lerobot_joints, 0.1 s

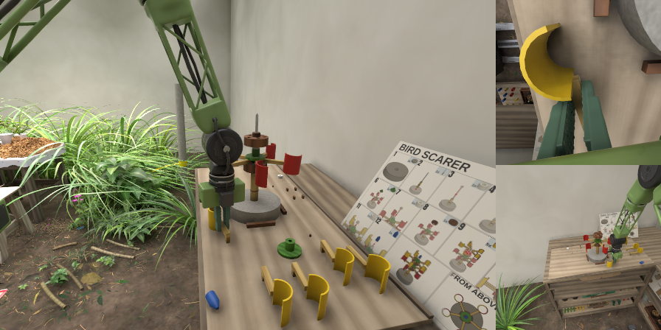R joints 1 41 119 -1 20 -97, 748 -16 26, 0 0 -100, 99 10 0, 11. Torso joints 591. Base. Camera 616 -593 413, 31 90 -32, 95 -32 3
{"j1.pos": 1.2, "j2.pos": 40.8, "j3.pos": 119.0, "j4.pos": -0.5, "j5.pos": 20.2, "j6.pos": -96.6, "grip.pos": 10, "t1.pos": 591.2, "forward.pos": 0.0, "left.pos": 0.0, "turn_left.pos": 0.0}

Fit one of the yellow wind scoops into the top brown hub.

{"j1.pos": 1.2, "j2.pos": 39.8, "j3.pos": 119.1, "j4.pos": -0.5, "j5.pos": 21.1, "j6.pos": -96.6, "grip.pos": 0, "t1.pos": 591.4, "forward.pos": 0.0, "left.pos": -0.1, "turn_left.pos": 0.0}
